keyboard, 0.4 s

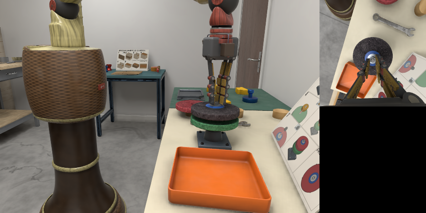R 175 171 689, -1 100 0, 94 1 34, 18. Camera 324, 0 28 96, 100 0 0

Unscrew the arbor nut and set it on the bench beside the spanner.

> d1 w2 q44 l1 x18
